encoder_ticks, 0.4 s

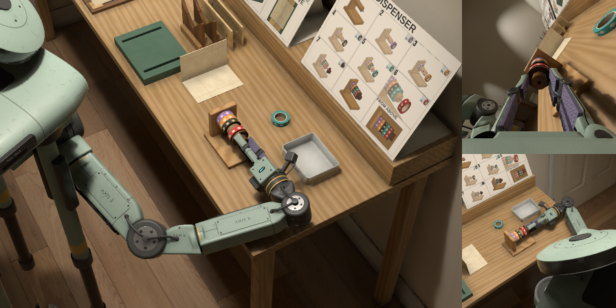R joints 104 64 -69 72 -29 107 -22, 527 -357 75, 40 92 0, 48 -21 -85, 37. Torso joints 540. Base. Camera -532 -1113 1571, 52 39 -76, 60 -80 -1
3236,2778,1264,2863,1722,3261,1803,37,540,0,0,2048

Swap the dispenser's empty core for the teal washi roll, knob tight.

3259,2854,1146,2864,1813,3227,2187,18,539,0,0,2048
